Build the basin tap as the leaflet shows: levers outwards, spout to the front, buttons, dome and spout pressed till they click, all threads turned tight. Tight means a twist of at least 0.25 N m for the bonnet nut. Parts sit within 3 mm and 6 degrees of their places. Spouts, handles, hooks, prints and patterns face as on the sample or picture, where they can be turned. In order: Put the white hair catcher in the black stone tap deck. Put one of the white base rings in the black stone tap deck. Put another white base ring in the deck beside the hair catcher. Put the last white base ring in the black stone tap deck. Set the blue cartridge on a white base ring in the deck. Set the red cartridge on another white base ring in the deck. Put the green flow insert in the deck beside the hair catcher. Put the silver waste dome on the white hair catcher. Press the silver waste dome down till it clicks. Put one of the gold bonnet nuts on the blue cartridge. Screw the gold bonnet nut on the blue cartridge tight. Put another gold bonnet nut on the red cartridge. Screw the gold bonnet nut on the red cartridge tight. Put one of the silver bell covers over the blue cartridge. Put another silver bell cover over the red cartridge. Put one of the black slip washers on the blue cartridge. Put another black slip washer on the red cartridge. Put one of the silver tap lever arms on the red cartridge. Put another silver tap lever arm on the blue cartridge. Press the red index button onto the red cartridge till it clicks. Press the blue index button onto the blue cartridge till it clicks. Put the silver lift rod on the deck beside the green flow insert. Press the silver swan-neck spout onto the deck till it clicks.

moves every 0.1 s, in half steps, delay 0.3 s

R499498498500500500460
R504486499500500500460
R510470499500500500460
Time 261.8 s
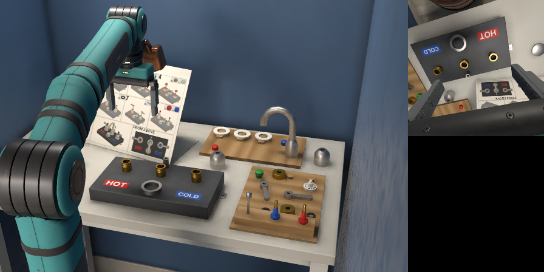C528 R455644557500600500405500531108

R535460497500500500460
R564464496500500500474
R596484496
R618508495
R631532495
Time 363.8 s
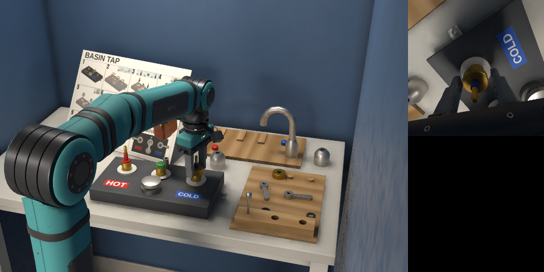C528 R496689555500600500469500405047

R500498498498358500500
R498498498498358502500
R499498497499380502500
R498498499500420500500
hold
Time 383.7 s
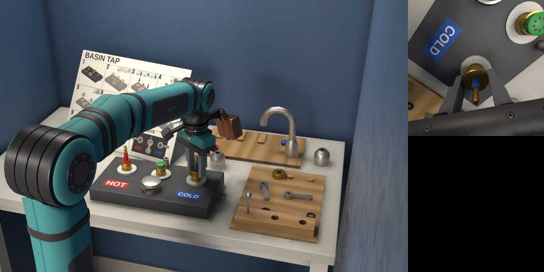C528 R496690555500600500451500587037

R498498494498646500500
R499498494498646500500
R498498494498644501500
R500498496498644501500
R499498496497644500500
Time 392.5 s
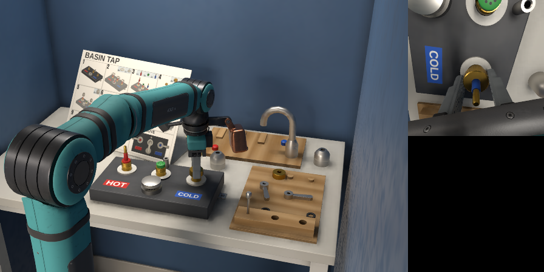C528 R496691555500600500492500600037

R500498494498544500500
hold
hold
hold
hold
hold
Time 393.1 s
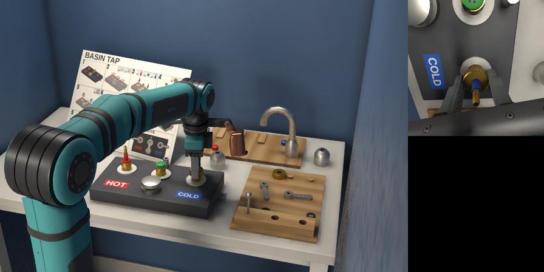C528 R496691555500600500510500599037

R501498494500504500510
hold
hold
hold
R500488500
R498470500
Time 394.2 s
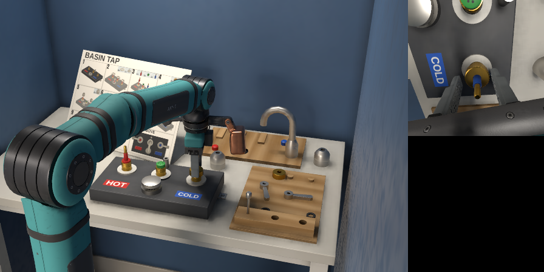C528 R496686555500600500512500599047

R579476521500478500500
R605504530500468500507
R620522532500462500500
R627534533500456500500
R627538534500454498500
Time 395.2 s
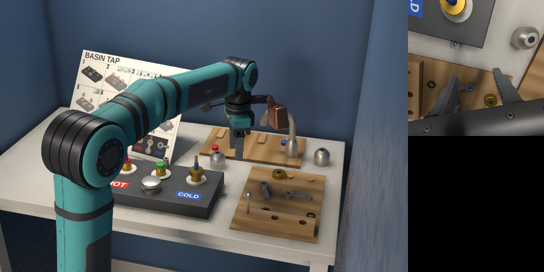C528 R531682565500600499471501596054

R597552528501466498500
R575548520501476498500
R552544514501484498500
R531534507
hold
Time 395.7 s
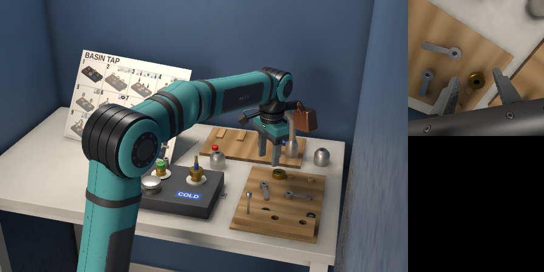C528 R551691570500600500449500586054

R503508502500498500500
hold
hold
hold
hold
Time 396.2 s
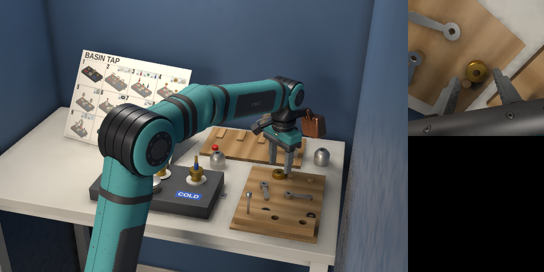C528 R556697572500600500444500583054

hold
R497496498
R496496499
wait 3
R498514499
R498530499
R498540499
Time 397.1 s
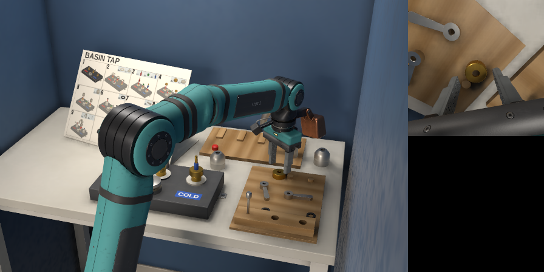C528 R556697572500600500444500583054

R497538498
hold
R497510498
hold
hold
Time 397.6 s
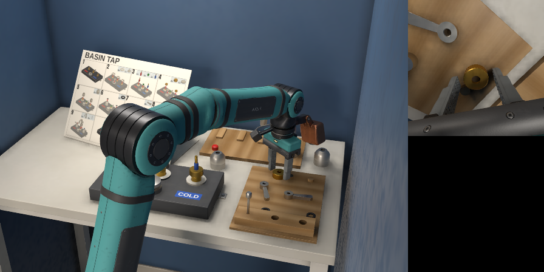C528 R556703572500600500444500583054

R498498499500500500460
R498498499500500500460
R498498499500500500460
R498498499500500500490
R498498499500500500490
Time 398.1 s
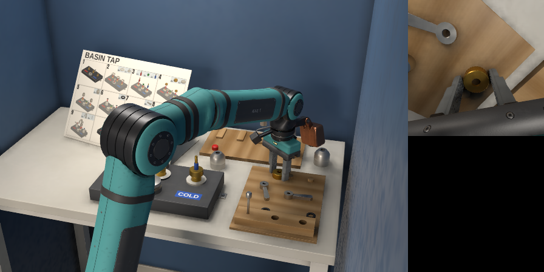C528 R556704572500600500444500583037

R498498499500500500490
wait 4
R491478496501496498500
R480458491501490498500
R453440473501480498500
R426434453500470500500
R406440428500464500500
R398448416500460500500
R396456412500456500500
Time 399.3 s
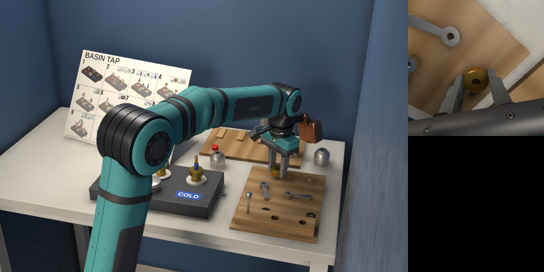C528 R553699570500600500439500579037

R395462418499454501500
R392466427499450501500
R391468435498450501500
R393470445500448500500
R394470453501448502500
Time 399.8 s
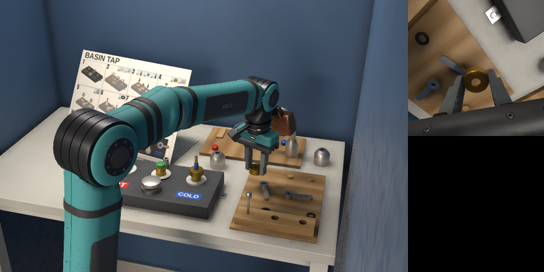C528 R533690555500600500419500559037

R395470462501448502500
R397470470501448502500
R397470480500448500500
R399472490500448500500
R398472499500448500500
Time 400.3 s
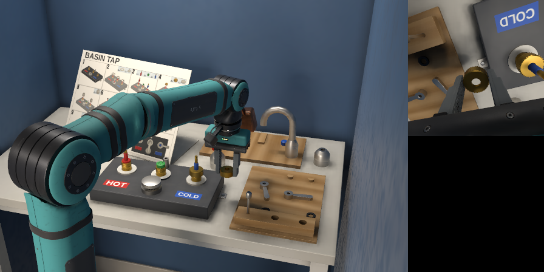C528 R510684545500600500403500524037

R398472506500448502500
R396470514500446502500
R395470523500446502500
R391470535500448502500
R389470545500448502500
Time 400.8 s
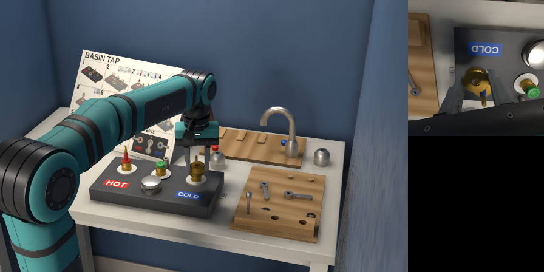C528 R493679544500600500400500492037

R385470555499448502500
R384470565499450502500
R383472578499454502500
R386478584502458501500
R395484581502464501500
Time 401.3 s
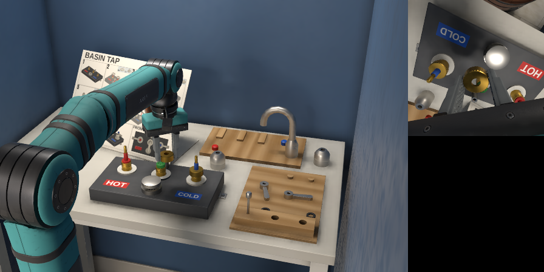C528 R469673553500600499411500454037

R406492569502470501500
R425504548500478503500
R444512529500484503500
R467514513
R483508503500496500500
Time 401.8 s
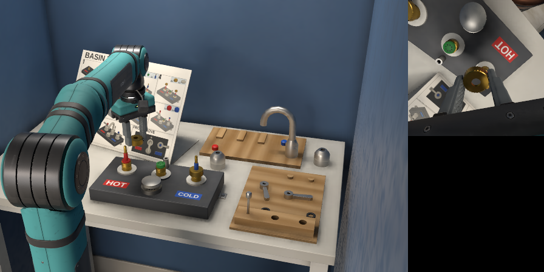C528 R451671566500600499424500435037

hold
hold
hold
hold
hold
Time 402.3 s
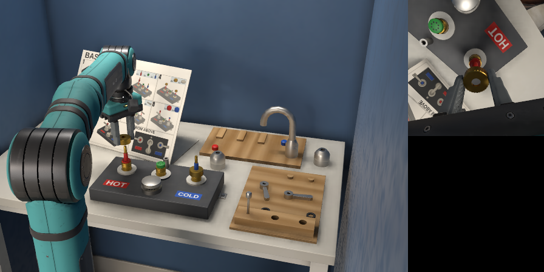C528 R445673569500600499428499431037

R503498497
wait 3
R501498499
hold
hold
R501508499
R501518499
R501530499
R499534499
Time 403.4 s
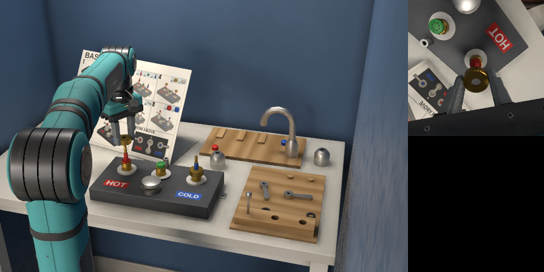C528 R445673569500600499428499431037

R499542499
R499546499
R500544497
R500538497
R500536497
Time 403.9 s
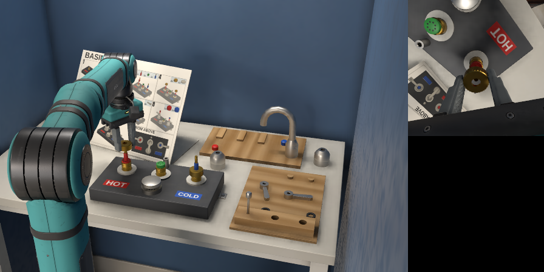C528 R445680569500600499428499431037

R501536499
R501528499
hold
hold
hold
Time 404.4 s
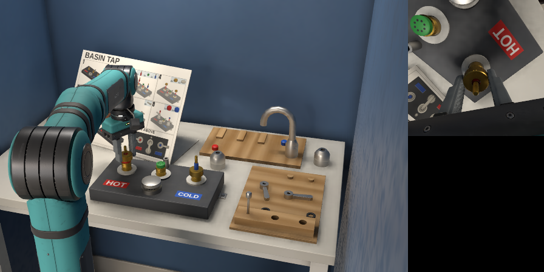C528 R445688569500600499428499431037

R500500497500542500500
R500500497500582500500
R501500499501618499500
R501500498501632498500
R501500498501638498500
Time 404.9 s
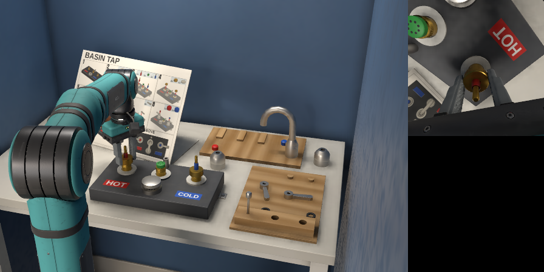C528 R445689569500600499414499449037

R502500499501640498500
R502500498500640498500
R502500498500638498500
R503500497499638498500
R504500498499638498500
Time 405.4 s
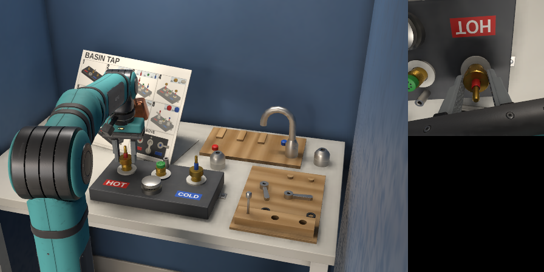C528 R445689569499600500404499529037

R503500498499640498500
R504500498498640499500
R504500498498640499500
R503500497499640497500
R505500497498638498500
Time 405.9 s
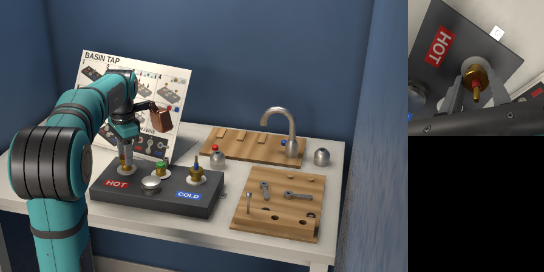C528 R445689570499600500466499594037

R504500496498638498500
R505498495498638498500
R505498496497640499500
R504498495497640499500
R503498494497632500500
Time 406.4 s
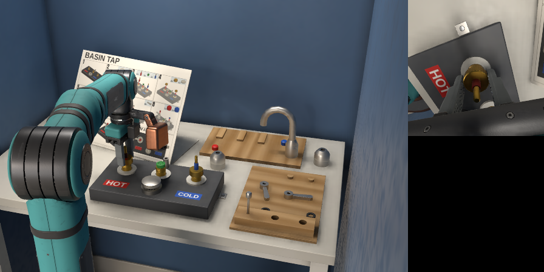C528 R445689570500600501555499583037

R503498495497598501500
hold
hold
hold
R503498494
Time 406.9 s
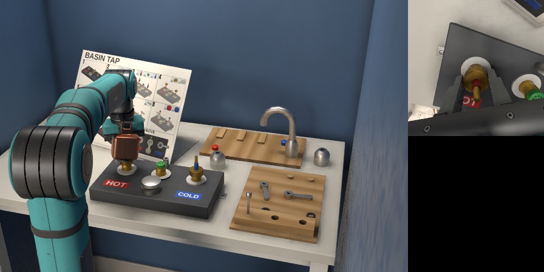C528 R445689570500600500598500521037

R503498494500502500500
hold
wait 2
R503498494500500500510
hold
hold
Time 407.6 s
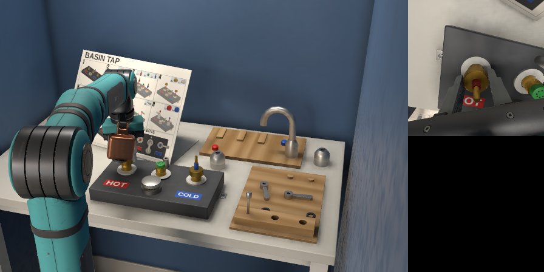C528 R445689570500600500598500517037

hold
R500498498500478500500
R500498498500436500500
R500498498500396502500
R501498498499370502500
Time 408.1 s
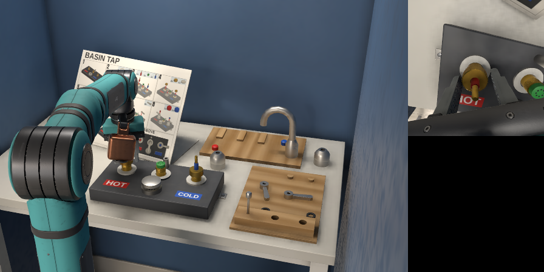C528 R446689569500600500598500522047

R501498498500360500500
R499498497500358500500
R499498499500356500500
R499498498500356500500
R499498498501356502500
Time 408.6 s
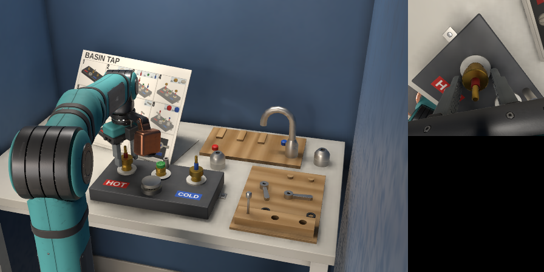C528 R446689569500600499555500584047

R500496498502356502500
R500496498502358502500
R500498498502358500500
R501498498500358500500
R501498498500356500500
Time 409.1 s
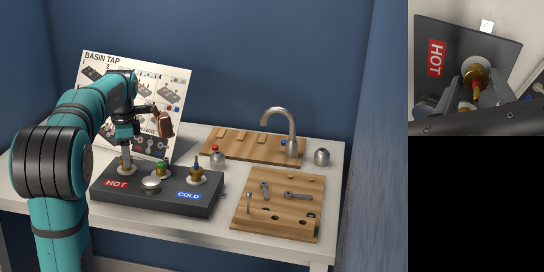C528 R445689569500600499453500588047

R500498497501356501500
R501498497501356502500
R501498497501358502500
R502496498500358502500
R500498498500358502500
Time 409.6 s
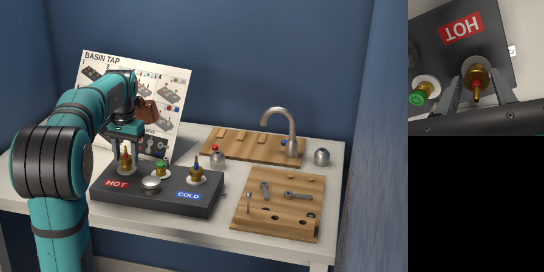C528 R445689569500600499402500520047

R500498498500356502500
R501498498500356500500
R501498498500356500500
R500496497501358501500
R501498497499358503500
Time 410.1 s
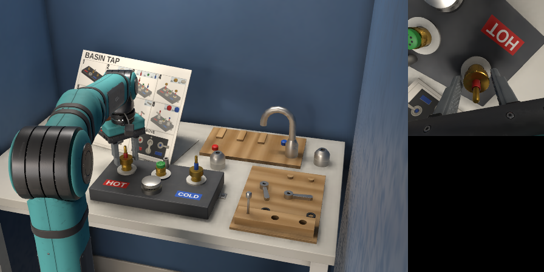C528 R446689569500600499435500424047

R499498498499358503500
R500498498498356500500
R500498500500356500500
R500496498500356500500
R501498498499356502500
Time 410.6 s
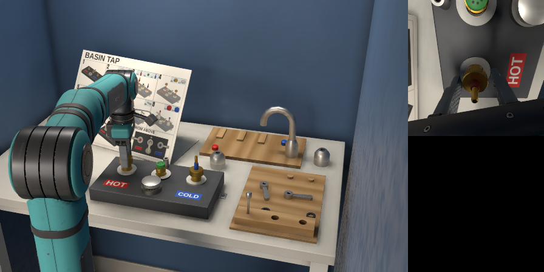C528 R445689569500600499516499401047

R501498498499358502500
R501498499500380500500
R502498499500422500500
hold
R499498498
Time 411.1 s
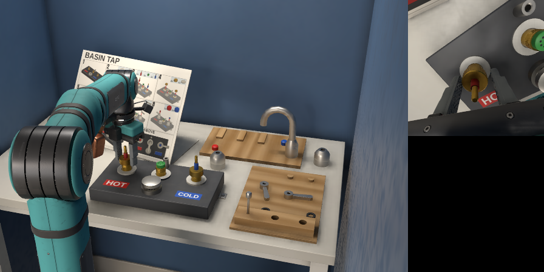C528 R446689569500600499590500457047

hold
hold
R499496498500500500460
R499496498500500500460
R501498498500500500461
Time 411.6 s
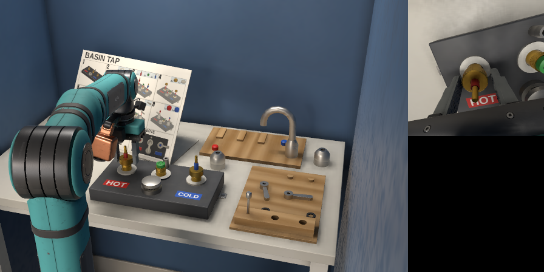C528 R445689569500600499596500472047

hold
R503498497500506500500
R503498497500542500500
R503498497500586500500
R503498497500622500500
R503498496500638500500
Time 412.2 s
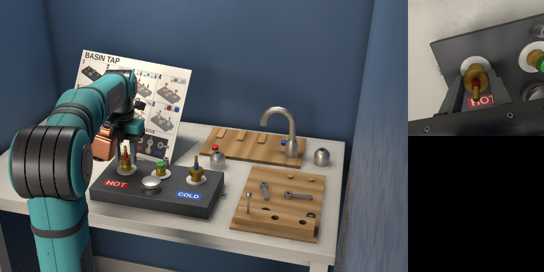C528 R445689569500600499595500469037

R502498496500642497500
R503498497500644497500
R502498497499644497500
R503498497500646500500
R503498496500646498500
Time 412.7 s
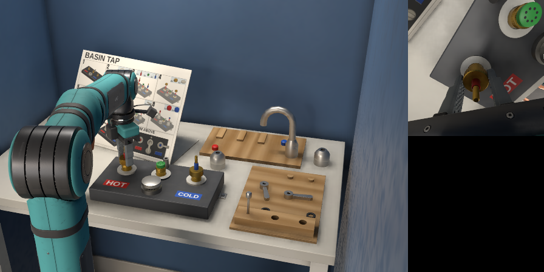C528 R445690570500600499537500407037

R504498496500646498500
R503498495500644498500
R503498497499644498500
R504498495499644498500
R503498494499646499500
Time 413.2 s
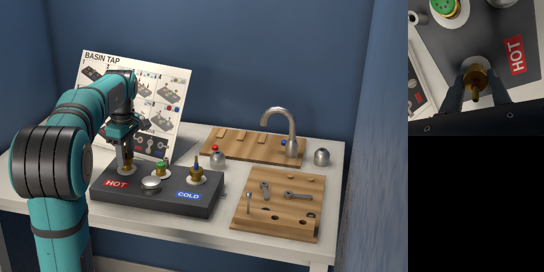C528 R445690570500600500437500423037

R503498495498646499500
R502498494498646499500
R503498495498644498500
R502498496498644498500
R503498495500644498500
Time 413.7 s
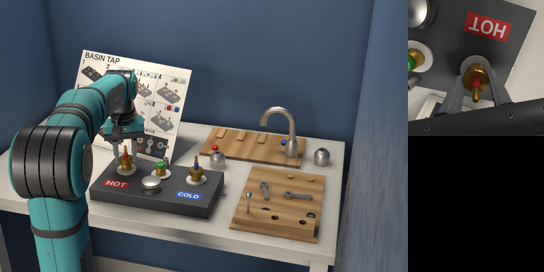C528 R445690570499600500400499499037

R502498495499646498500
R502498496499646498500
R501498496499646499500
R502498497498644499500
R502498496498644499500
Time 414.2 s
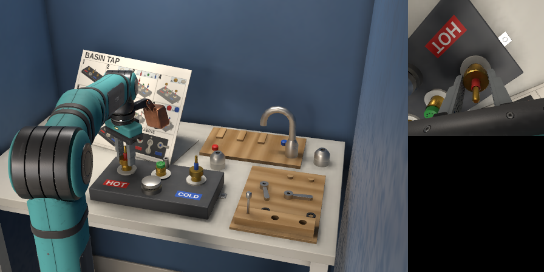C528 R445690570500600500443499582037

R501498496498644500500
R502498496498644500500
R501498496498644500500
R502498495497644499500
R502498496497644499500
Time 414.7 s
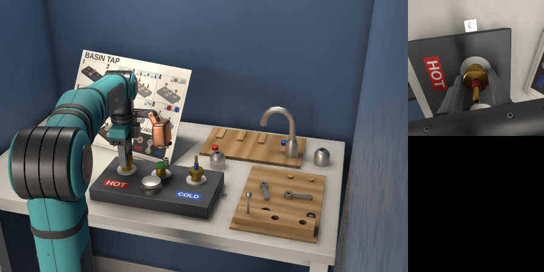C528 R445690570500600501536499593037

R502498496497636500500
R502498497499600502500
hold
hold
hold
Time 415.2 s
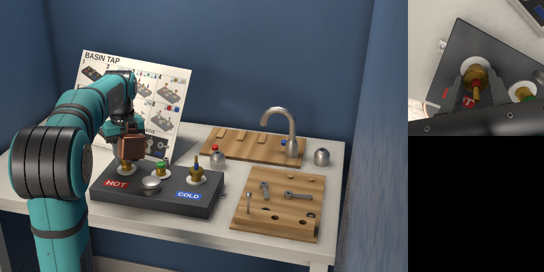C528 R445690570500600500596500527037

R503498496500502500500
hold
hold
hold
R503498496500498500510
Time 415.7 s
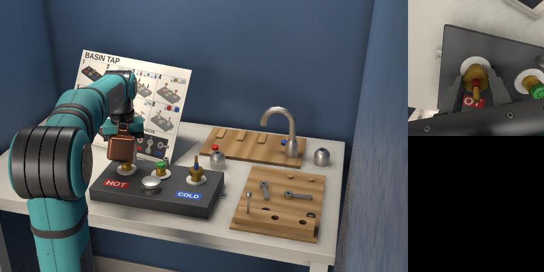C528 R445690570500600500599500517037

R503498496500498500509
hold
hold
R500498498500478500500
R500496498500436502500
R500496498500396502500
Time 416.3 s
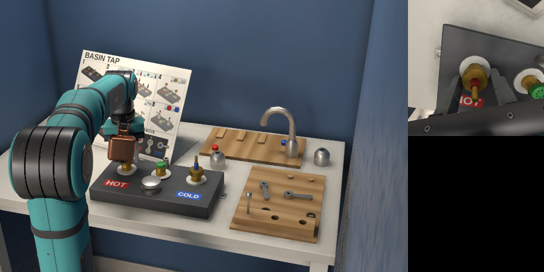C528 R446690569500600500598500517046

R501496498499370502500
R498498499500360500500
R498498499500356500500
R499498499500356500500
R501498497500356500500
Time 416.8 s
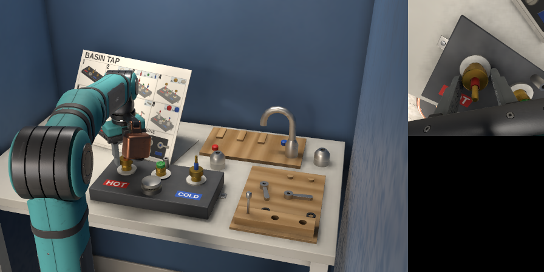C528 R446690569500600499576501564046

R501498497503358501500
R500498498502358502500
R500498498502358502500
R500498498500356500500
R501498498500356500500
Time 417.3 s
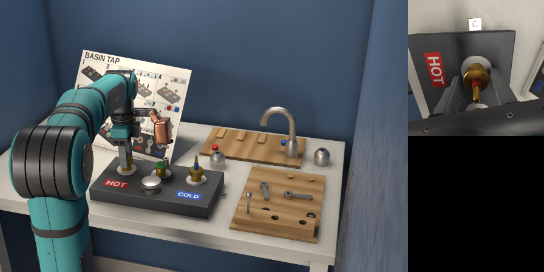C528 R445690569500600499490501599046

R501498498502356501500
R500496497501358501500
R501496497501358502500
R499496498501358502500
R500498498500356502500
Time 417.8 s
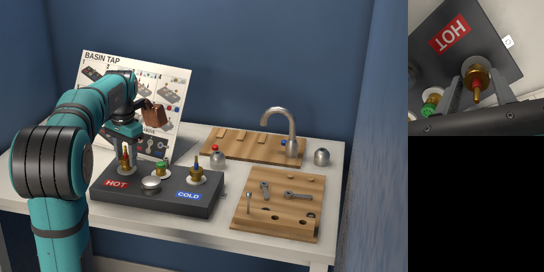C528 R445690569500600499412500547046

R500498498500356502500
R500498498500356502500
R501498498500356500500
R501498498500358500500
R501498499501358501500
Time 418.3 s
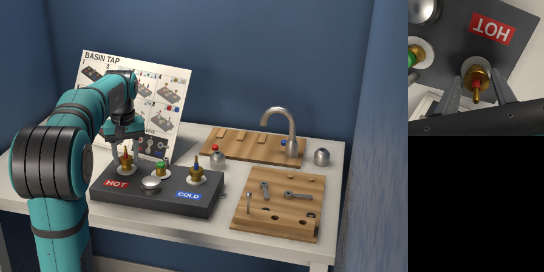C528 R445690569500600499411500454046

R501498497499358503500
R501498497499356503500
R500498498500356500500
R500498498500356500500
R500498498500358500500
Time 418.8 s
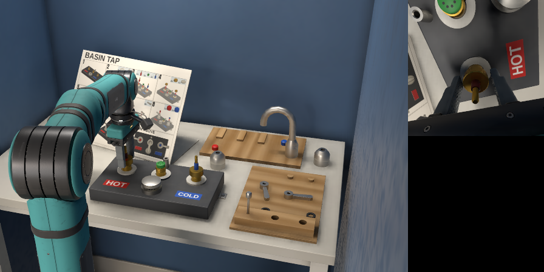C528 R445690569500600500487500401046

R501498498499358502500
R501498498499358502500
R501498499500380500500
R500496497500420500500
R499496498
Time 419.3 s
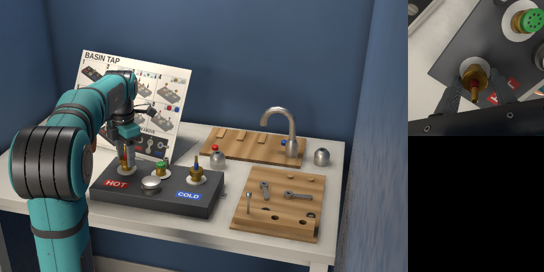C528 R445690569500600499575500434046

hold
hold
hold
R501498498500500500460
R501498498500500500460
